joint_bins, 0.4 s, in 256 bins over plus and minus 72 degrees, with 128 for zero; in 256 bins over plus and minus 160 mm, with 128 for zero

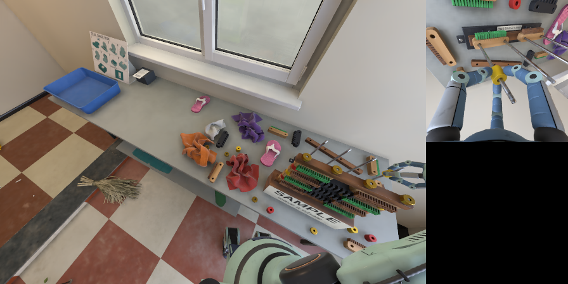R joints 63 49 72 38 68 -122, 361 -475 197, 37 31 -87, 67 56 49, 24, tips 0 -18 147, 18 11 147, -18 11 146. Torso joints 277. Base. Camera 41 220 774, 54 8 -84, 14 -99 0

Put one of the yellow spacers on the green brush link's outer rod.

127 140 127 132 120 121 16 128 128 128 128 128 128 128 128 128 128 128 128 128
